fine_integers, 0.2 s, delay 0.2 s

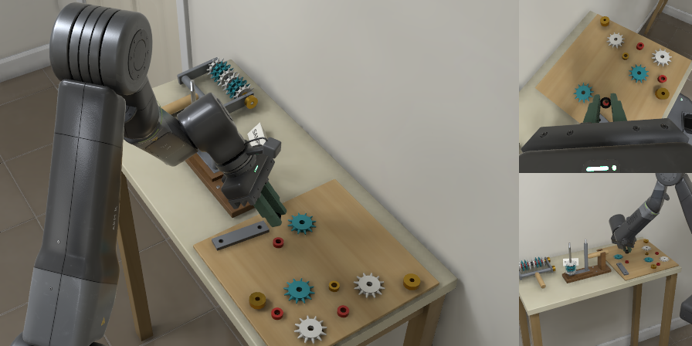R 564 7 88, 17 -52 -84, -95 -30 0, 18. Camera -207 -527 1102, 58 43 -70, 59 -80 0
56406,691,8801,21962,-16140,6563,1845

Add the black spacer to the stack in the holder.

59485,8222,14850,22294,-15788,6596,0
